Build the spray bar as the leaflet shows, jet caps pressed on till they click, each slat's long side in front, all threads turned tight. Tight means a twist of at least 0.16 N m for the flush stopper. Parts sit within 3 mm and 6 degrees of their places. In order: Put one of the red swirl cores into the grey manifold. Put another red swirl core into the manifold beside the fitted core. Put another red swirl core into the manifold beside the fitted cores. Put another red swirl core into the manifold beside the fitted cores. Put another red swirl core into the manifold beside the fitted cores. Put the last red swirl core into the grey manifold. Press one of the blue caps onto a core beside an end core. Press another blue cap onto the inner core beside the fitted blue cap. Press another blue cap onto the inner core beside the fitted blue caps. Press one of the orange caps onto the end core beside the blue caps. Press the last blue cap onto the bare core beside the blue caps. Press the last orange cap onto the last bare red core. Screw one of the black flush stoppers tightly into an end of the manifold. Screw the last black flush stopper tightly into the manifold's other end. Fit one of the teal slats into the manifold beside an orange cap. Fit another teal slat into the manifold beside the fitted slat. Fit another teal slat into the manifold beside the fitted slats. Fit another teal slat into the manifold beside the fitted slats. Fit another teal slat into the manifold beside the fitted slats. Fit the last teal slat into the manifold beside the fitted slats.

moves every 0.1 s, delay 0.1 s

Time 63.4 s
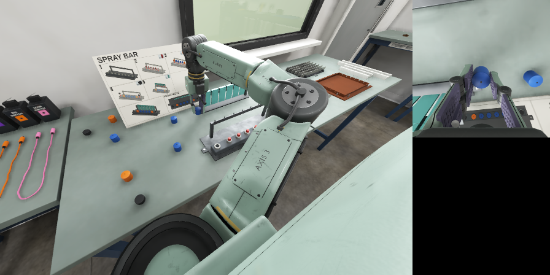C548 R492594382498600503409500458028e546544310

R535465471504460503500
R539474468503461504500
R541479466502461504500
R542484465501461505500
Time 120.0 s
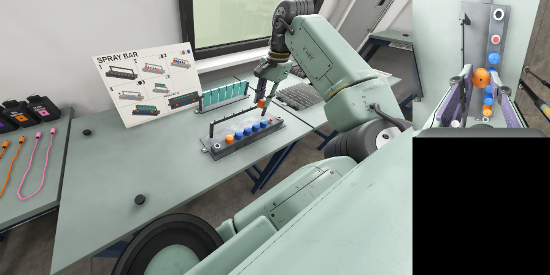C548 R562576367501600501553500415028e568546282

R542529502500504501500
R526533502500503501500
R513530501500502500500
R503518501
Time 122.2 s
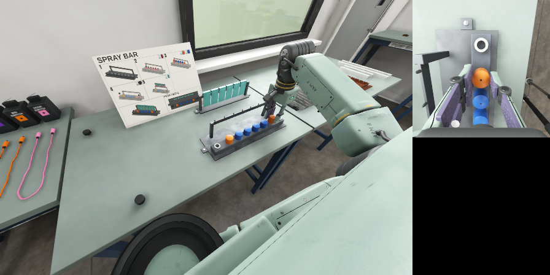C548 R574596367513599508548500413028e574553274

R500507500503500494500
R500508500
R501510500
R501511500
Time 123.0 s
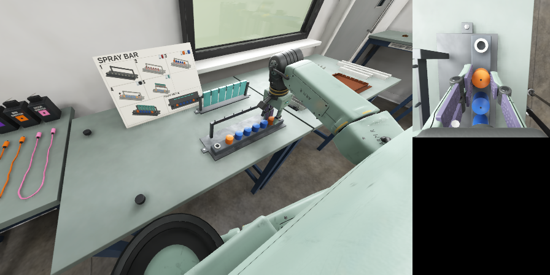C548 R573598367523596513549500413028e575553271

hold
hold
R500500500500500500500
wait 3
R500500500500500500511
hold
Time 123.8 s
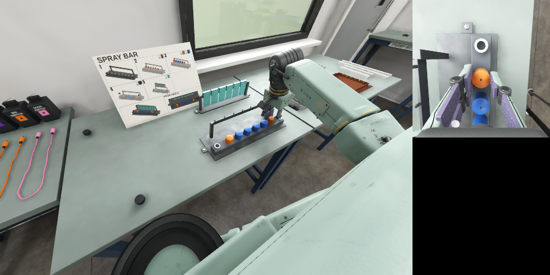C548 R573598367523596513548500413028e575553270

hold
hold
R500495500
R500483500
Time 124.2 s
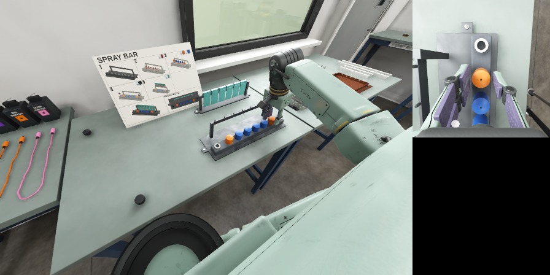C548 R573598367523596513549500413039e575553270

R497469500499500501507
R489456499
R477453499499500501500
R461463499499500501500
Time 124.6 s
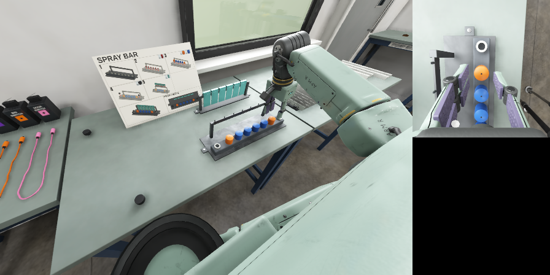C548 R572587366522597512548500413045e572547272

R450478498499500502500e491492515
R443490498499500502500e493498516
R441499498499500502500
R441504498498500502500
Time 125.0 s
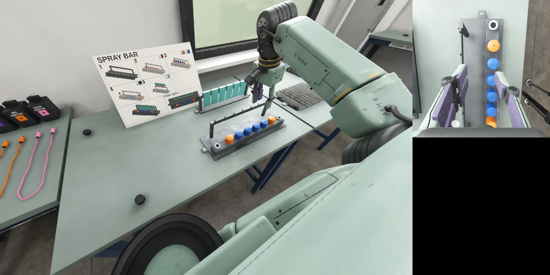C548 R553576366520597511548500412046e568542277

R440506497498500503500e490503523
R441507497e489504524
R441507498499500502500
R440507498499500502500
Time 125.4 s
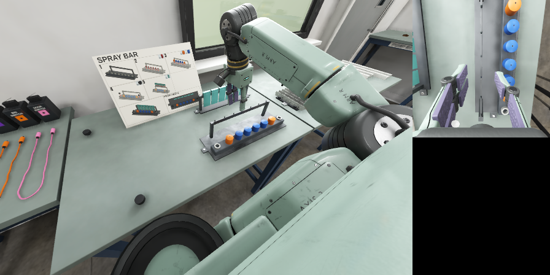C548 R528578365518598510548500412046e564542285

R441507498499500503500
R442507497499500503500
R443506497499500502500
R440506497499500502500
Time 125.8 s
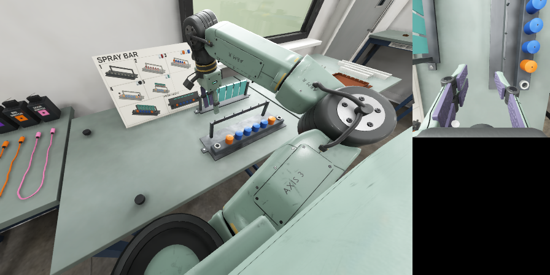C548 R501581364515599508548500412046e554540299

R440506498499500503500
R442506498499500503500
R441506498499500503500
R441506497499500502500
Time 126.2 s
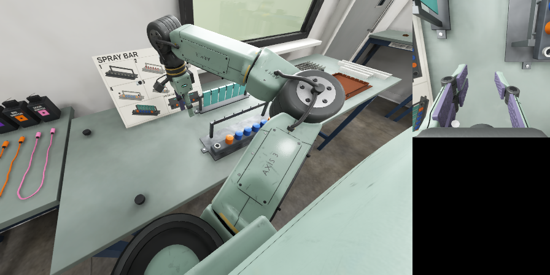C548 R479583363512599507548500412046e544539308

R440507497499500502500
R441506498499500502500
R441507498499500503500
R442506498
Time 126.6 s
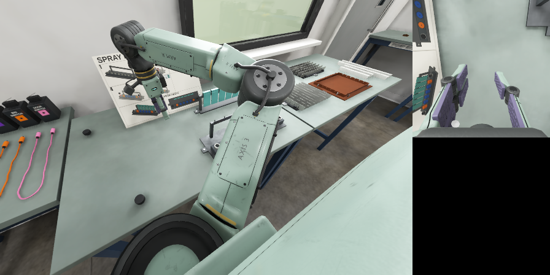C548 R455586362510599505548499412046e528539319

R441507497499499503500
R440506497
R441507497500500503500
R442506497500500503500
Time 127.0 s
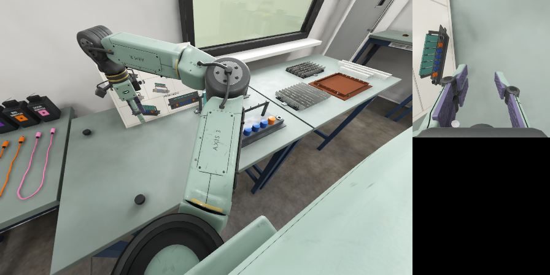C548 R430588361507600503548499413046e509540326

R441506497
R441507497499500502500
R441507497499500502500
R441507497499500503500
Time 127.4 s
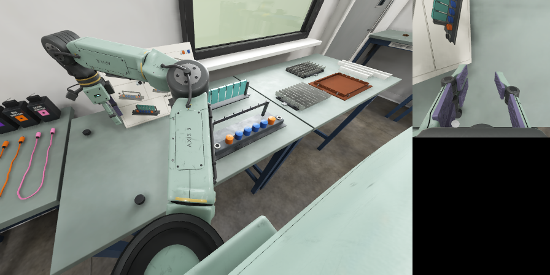C548 R406591360505600502548499412046e488543329

R441506496
R441507496500500503500
R445506497
R456505498500500502500
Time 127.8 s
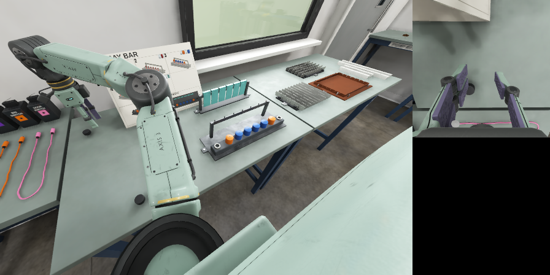C548 R382593359502600500548499412046e464548327

R470503498
R486502500
hold
hold
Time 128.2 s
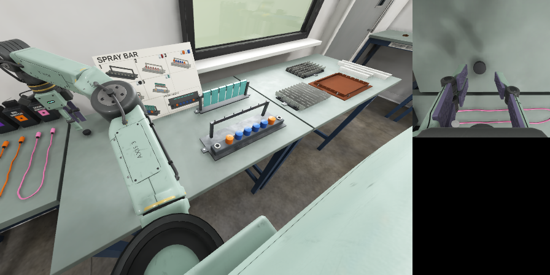C548 R368595358501600500548499412046e449551321

hold
hold
R499509500
R498519500
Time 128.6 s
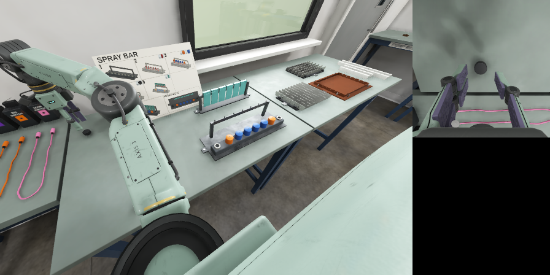C548 R368595358500600500548500412046e449551321

R499524501
R500521501
R500516500
R500512499
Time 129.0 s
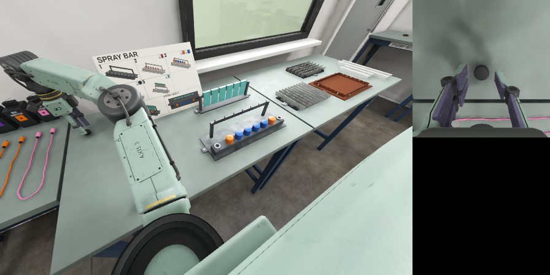C548 R368603358500600500548500412046e450554323

R500506500
R500502500
hold
R500500500500500501469
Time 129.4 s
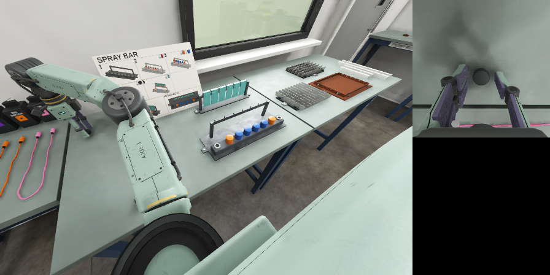C548 R368606358500600500548500412046e451556324

R500500500
R500500500500500500500
hold
hold
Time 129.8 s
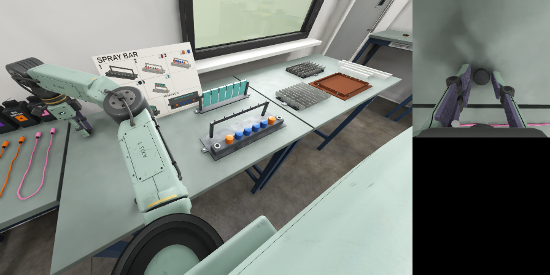C548 R368606358500600500548500412031e451556324

hold
hold
hold
hold
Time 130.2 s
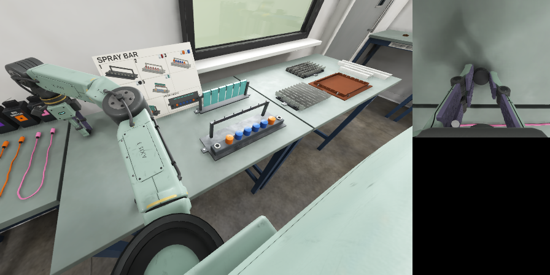C548 R368606358500600500548500412026e451556324

hold
R503488499500499500500
R509476498500497500500
R525473495500493500500
R542482491500489500500
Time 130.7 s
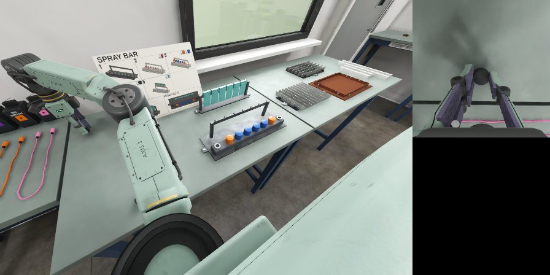C548 R369602358500600500550500413025e453553324

R553490489499487500500
R556495487499486499500
R555498487499486499500
R556498488499486499500
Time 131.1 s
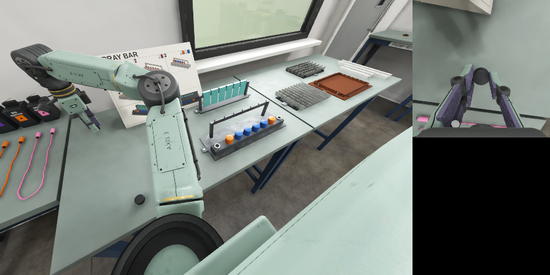C548 R388596353499600501564501423025e475548330

R556498489499486499500
R556498489499486499500
R556498489499486499500
R557498490499486499500e555500491
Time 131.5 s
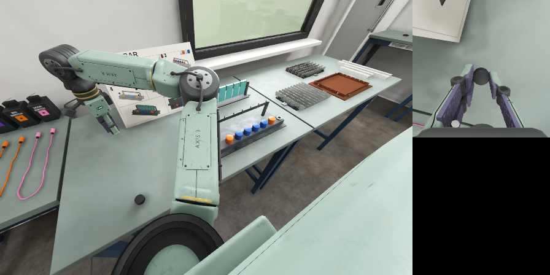C548 R411596348500600501578501437025e499546330

R557498491499485500500e554502488
R556498491499486500500e553505485
R555499492499486499500e550507483
R556499492499486499500
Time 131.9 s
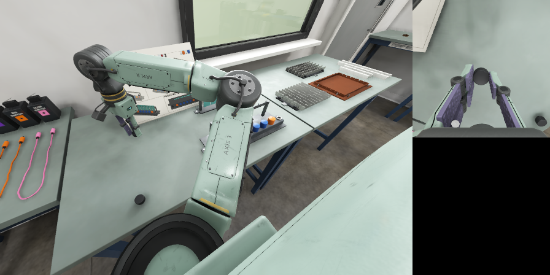C548 R434595344499600501589501454025e522547325

R556498492499486499500
R556498492499486499500
R556498492499486499500e546505468
R555498492499486500500e544499462
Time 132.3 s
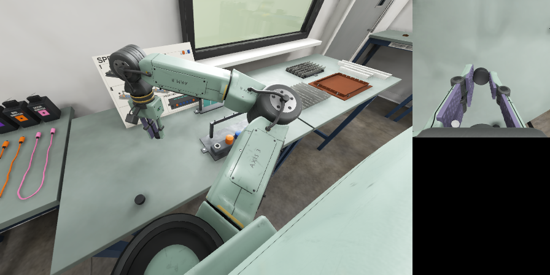C548 R457594341500600500596501472025e542552316

R556498492500486500500e542494456
R556498492500486499500e538496455
R556498493500486499500e535501455
R555498493499486499500e530499453
